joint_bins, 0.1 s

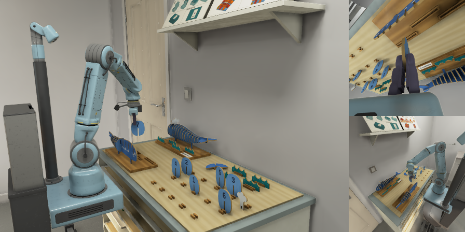R joints 10 10 49 119 -28 64 50, 373 204 1042, 1 -1 -100, 40 92 0, 4. Torso joints 482. Base. Camera -175 -1197 1362, 48 85 -19, 87 -50 -2

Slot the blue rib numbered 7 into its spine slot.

122 133 137 125 122 132 129 0 128 128 128 128
